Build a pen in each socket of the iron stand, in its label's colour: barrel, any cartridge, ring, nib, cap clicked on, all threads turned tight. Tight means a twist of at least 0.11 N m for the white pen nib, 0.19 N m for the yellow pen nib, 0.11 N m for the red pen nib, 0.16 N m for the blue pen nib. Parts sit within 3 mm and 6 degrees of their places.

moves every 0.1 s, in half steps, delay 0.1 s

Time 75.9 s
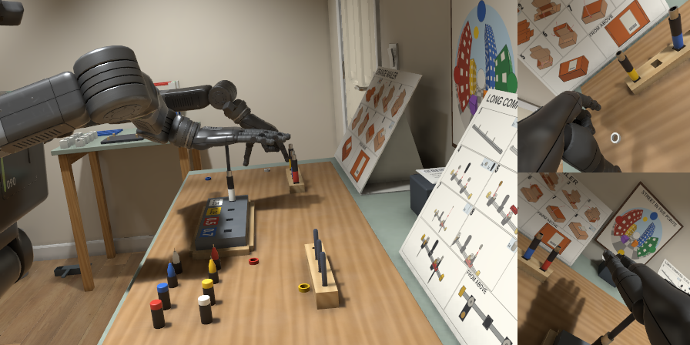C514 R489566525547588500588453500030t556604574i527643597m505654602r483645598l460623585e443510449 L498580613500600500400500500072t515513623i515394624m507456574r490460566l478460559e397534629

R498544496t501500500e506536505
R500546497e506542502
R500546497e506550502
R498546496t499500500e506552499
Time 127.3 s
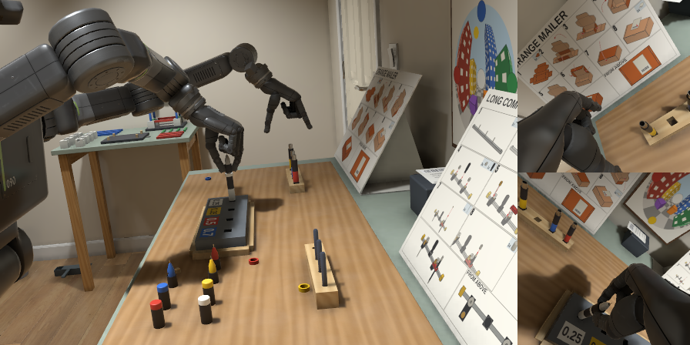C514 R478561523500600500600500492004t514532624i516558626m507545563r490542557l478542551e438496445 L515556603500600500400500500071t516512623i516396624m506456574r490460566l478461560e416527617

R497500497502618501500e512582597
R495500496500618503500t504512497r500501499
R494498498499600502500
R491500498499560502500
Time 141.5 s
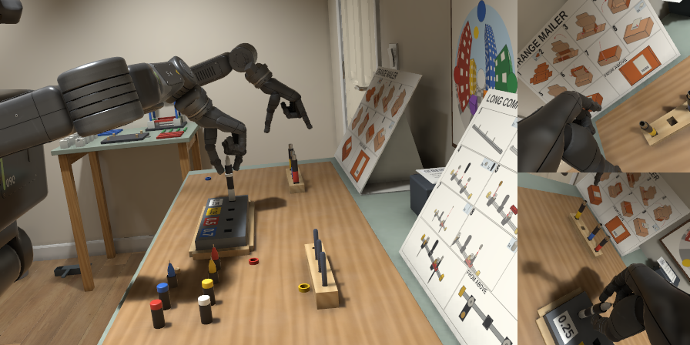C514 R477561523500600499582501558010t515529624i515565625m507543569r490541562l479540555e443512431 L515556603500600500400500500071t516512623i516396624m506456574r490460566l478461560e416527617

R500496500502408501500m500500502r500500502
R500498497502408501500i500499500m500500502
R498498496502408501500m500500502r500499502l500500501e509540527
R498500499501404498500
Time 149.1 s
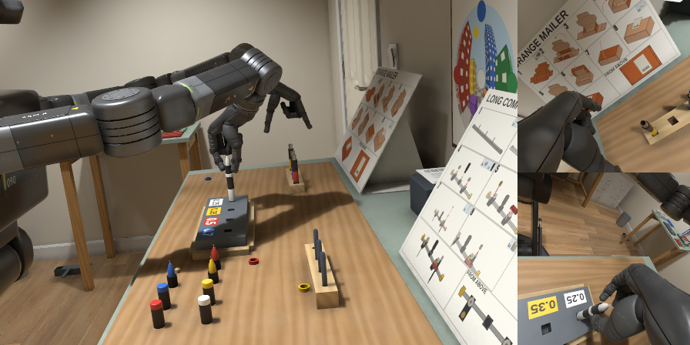C514 R477561523500600500428500569012t515528624i515566625m507543574r490540566l478539560e444524455 L515556603500600500400500500071t516512623i516396624m506456574r490460566l478461560e416527617

hold
hold
hold
R498498496500506500500t500505500i500496500
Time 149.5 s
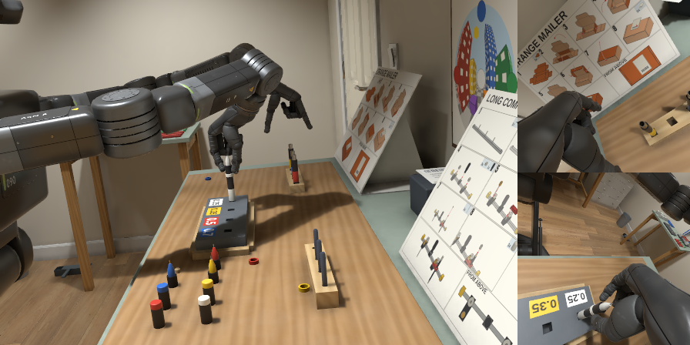C514 R477562523500600500428500569012t515528624i515566625m507543574r490540566l478539560e444524455 L515556603500600500400500500071t516512623i516396624m506456574r490460566l478461560e416527617

R498498496500512500500e501490486
R498498496500514500500i500496500
R497496497500516500500t500504500i500495500
R498498499501516498500t500504500
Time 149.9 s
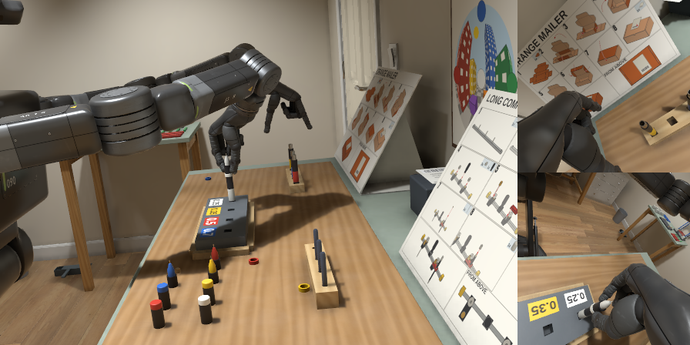C514 R477562523500600500433500574006t515532624i515562625m507543574r490540566l478539560e445523452 L515556603500600500400500500071t516512623i516396624m506456574r490460566l478461560e416527617

R497498497501522498500t499500500i500499500
R497498497500554500500t501504498i501496498l501500499
R498498496500588500500t501509497i501492497m500500497r500500497l501500498e499486409
R498498496500604500500t502512496i502490496l501500497
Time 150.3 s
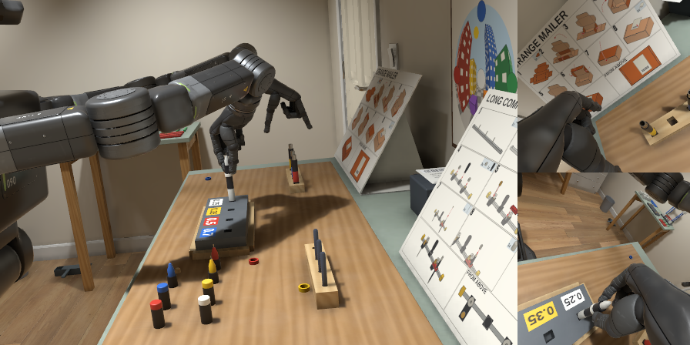C514 R477562523500600499450501587004t515533624i516561625m507543574r490540566l478539560e445523444 L515556603500600500400500500071t516512623i516396624m506456574r490460566l478461560e416527617

R497496497501604498500m500500497r500500497
R496496499501598498500i501491497m500500497r500500497l500500498e482436452
R497496500503592500500m500500497r500500497l500500498
R497496500503588500500m500500497r500500497l500500498
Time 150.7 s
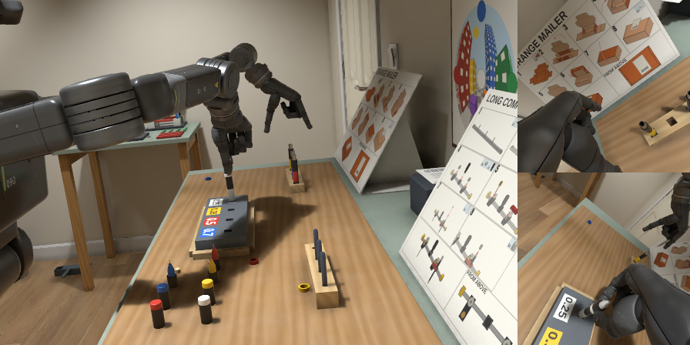C514 R477562523500600499518501598002t514534624i516559625m507544570r490540562l479539556e443514428 L515556603500600500400500500071t516512623i516396624m506456574r490460566l478461560e416527617

R498498499502586501500t503510497m500500497r500500497l501501498e477416520
R497498497500586500500t503508498i501492498m500500497l501501498e487444533
R497498497500592500500t503506499i501495499m500500497r500501498l500501498e503490541
R497498500500602500500t502507498i501493498m500500497l500500498e507502555
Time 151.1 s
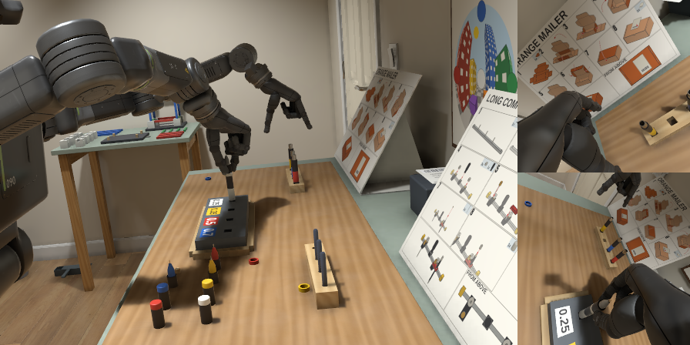C514 R477562523500600499571501571002t515534624i516560625m507544566r491540559l479540554e439499430 L515556603500600500400500500071t516512623i516396624m506456574r490460566l478461560e416527617

R500498500500612500500t502509498i501492498m500501498l500501498
R500498500500616500500t502510497i501491497r499501499l500501499
R497496500500618500500m500501499e507526603
R496498499500618500500r499501499e516568598 Le501502498
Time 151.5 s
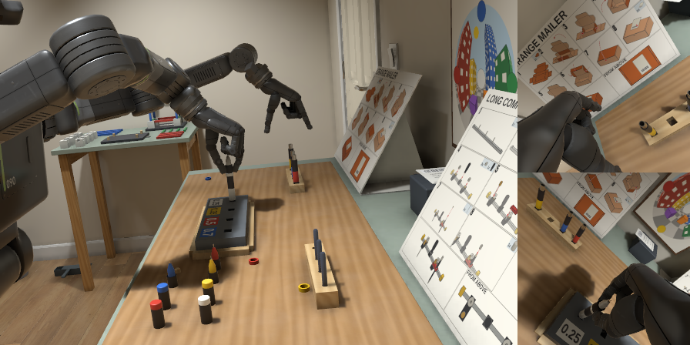C514 R478562523499600500600501503003t515534624i516559625m507545563r490541557l479541551e439498445 L515556603500600500400500500071t516512623i516396624m506456574r490460566l478461560e416527617

R497498497500618500500r500501499
R495498496499616502500
R494498498499600502500
R493498499499560502500
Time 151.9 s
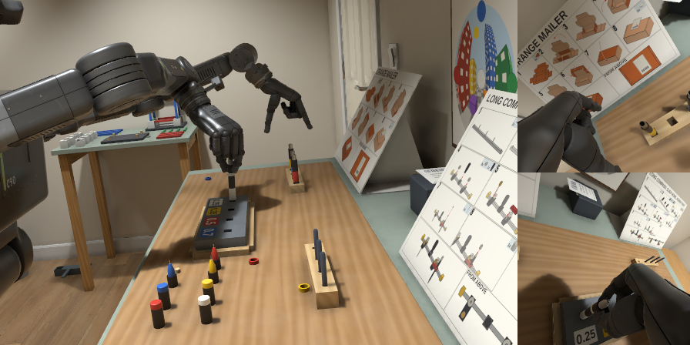C514 R478562523501600501571500430003t515534624i516559625m507545563r490542556l478542551e440508464 L515556603500600500400500500071t516512623i516396624m506456574r490460566l478461560e416527617

R494498498
hold
Rt504506498i501494498r500501499l500500499
Rt503504499i500497499m500500501r500501500l500500501
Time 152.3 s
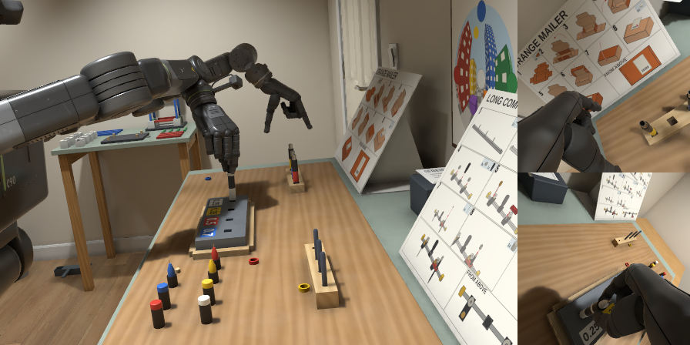C514 R477562523501600500551500414003t514534624i516560625m507545563r490542556l478542551e438510470 L515556603500600500400500500071t516512623i516396624m506456574r490460566l478461560e416527617

Rm499499502r500500502
Rt502504499m499499503l501499502
Rt501502499i500498499m500500501r500500501l500500501
R497498497503496497500t500501500i500499500m501501499r500500499l500500499
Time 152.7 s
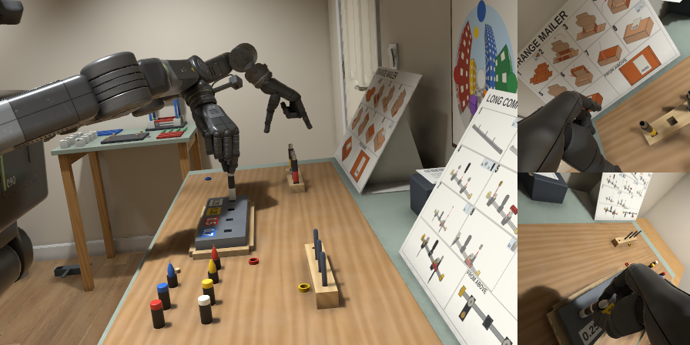C514 R477562523500600500551500414003t516534624i516560625m506544565r490542558l478541552e438511471 L515556603500600500400500500071t516512623i516396624m506456574r490460566l478461560e416527617

R494498498508492491500t500499500i500501500
R494498495513484480500t500498500i500501500r500500498
R493498492522476469500t500497500i500502500m500500499
R493500489533466459500t500497500i500502500
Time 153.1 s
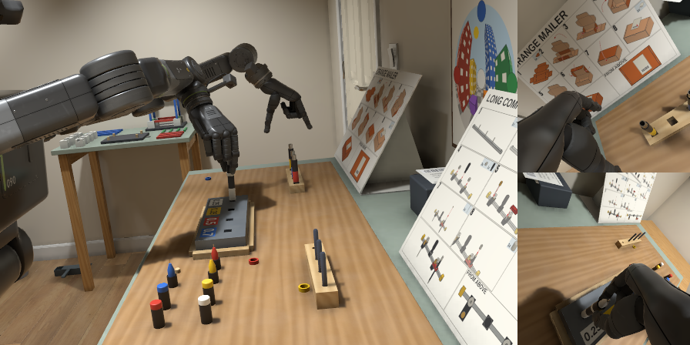C514 R477562523507600505556500417006t515533624i515562625m507545564r490542557l478541552e440510466 L515556603500600500400500500071t516512623i516396624m506456574r490460566l478461560e416527617

R492502488542458454500
R491504485552450452500t500498500m500500502r500499502l500500501
R494506485562444452500m499499506r500497503l501498503
R494508485571442457500i500501500m499499504r500499506l501498505e492572340
